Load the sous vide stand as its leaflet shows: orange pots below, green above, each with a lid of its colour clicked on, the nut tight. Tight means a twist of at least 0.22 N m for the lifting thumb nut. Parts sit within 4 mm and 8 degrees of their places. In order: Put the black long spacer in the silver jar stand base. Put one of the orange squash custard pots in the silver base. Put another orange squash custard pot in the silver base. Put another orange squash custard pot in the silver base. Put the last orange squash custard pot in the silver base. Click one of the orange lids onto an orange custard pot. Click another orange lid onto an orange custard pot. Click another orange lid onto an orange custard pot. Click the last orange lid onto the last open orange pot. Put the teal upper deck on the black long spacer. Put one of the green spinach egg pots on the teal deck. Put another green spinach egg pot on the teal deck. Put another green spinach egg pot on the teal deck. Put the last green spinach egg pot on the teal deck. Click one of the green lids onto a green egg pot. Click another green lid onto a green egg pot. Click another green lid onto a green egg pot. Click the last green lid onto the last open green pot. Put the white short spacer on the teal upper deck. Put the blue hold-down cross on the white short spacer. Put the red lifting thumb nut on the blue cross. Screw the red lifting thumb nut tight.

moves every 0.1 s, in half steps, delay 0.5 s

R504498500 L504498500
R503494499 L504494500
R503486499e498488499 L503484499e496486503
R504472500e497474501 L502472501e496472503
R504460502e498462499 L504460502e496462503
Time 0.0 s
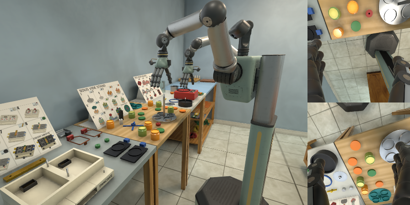C516 R568558574501600501434501425126t500425645i523574647m500574647r477574647e630470615 L513541495500600501565500576126t500576645i523426647m500426647r477426647e563463437

R504452502e499458497 L504450500e500456504
R503448499e500454496 L504446500e502452505
R503452499e499458497 L504452500e500456504
R504456500e498460499 L503456499e498458504
R504458500e498460499 L502458501e496460503
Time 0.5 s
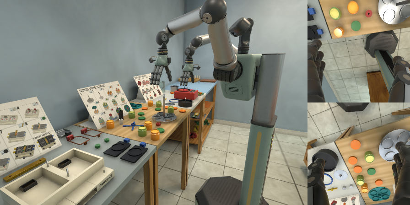C516 R568554574501600501434501425126t500425645i523574647m500574647r477574647e630467615 L513537495500600501565500576126t500576645i523426647m500426647r477426647e563460437

R502458501e498460499 L504456502e496458503
R502460501e498462499 L504458500e496460503
R504460500e498462499 L504458500e498460504
R504460500e498462499 L504460500e496460503
R504460500e497462501 L504460500e496460503
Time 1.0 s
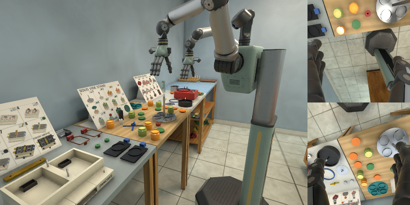C516 R568540574501600501434501425126t500425645i523574647m500574647r477574647e630453614 L513522495500600501565500576126t500576645i523426647m500426647r477426647e564446437

R504460500e497462501 L503460499e496460503
R503460499e498462499 L503460499e496460503
R503464499e496464500 L504464500e495462502
R504474500e495468502 L504474500e490468497
R504488500 L504486502
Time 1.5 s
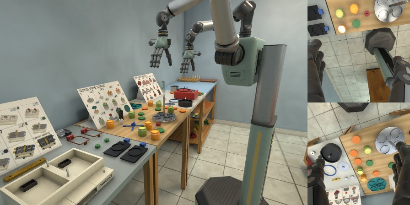C516 R568529574501600501434501425126t500425645i523574647m500574647r477574647e630442614 L513511495500600501565500576126t500576645i523426647m500426647r477426647e564435437

hold
hold
hold
hold
hold
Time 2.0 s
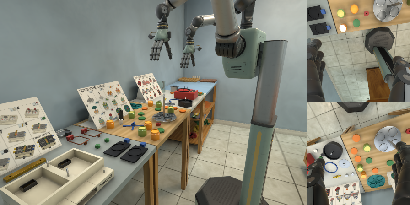C516 R568522574501600501434501425126t500425645i523574647m500574647r477574647e630433615 L513504495500600501565500576126t500576645i523426647m500426647r477426647e563426437

Ri500504499r500504499
Ri500512494r500512494
Ri500518490r500518490 L503498499
Ri500518490r500518490
Ri500514491r500514491
Ri500512491r500512491
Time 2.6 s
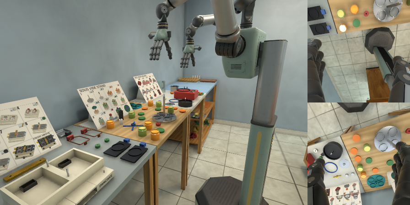C516 R568522574501600501434501425126t500425645i523574647m500574647r477574647e630433615 L513504495500600501565500576126t500576645i523426647m500426647r477426647e563426437

Ri500506495r500506495
Ri500508493r500508493
Rt500501500i500505495m500499500r500505495
R504490502501498503500t500505500m500496500
R504482502500496504500t500508500m500492500
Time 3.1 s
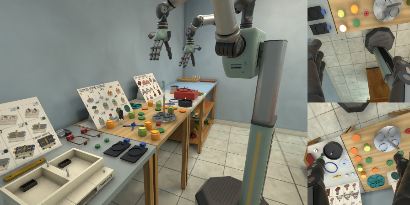C516 R568522574501600501434501425126t500424645i523596635m500574647r477596635e630433615 L513504495500600501565500576126t500576645i523426647m500426647r477426647e563426437

R504484500t500510500m500490500
R505492498499498502500t500511500m500490500
R504498500t500509500m500490500
Rt500508499m500489499
Rt500506499m500489499
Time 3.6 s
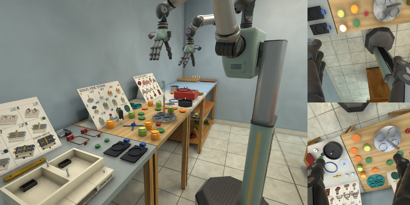C516 R568520574500600501435501424126t500427645i523599632m500571647r477599632e631433615 L513504495500600501565500576126t500576645i523426647m500426647r477426647e563426437

Rt500506500m500489500
R504498500t500507500m500490500
R506498501t500508500m500489500
Rt500509500m500488500
R504498500t500509500m500488500
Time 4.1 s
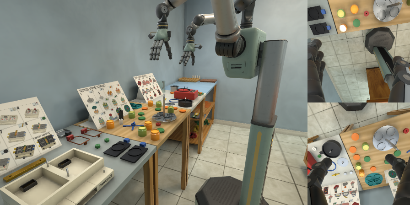C516 R568519574499600500436499423096t500441645i523598633m500555647r477598633e632432615 L513504495500600501565500576126t500576645i523426647m500426647r477426647e563426437

R504498500t500509500m500488500
Rt500509500m500489500
Rt500508500m500495500
Rt500509500m500496500 B501501502
Rt500510500 B504504510
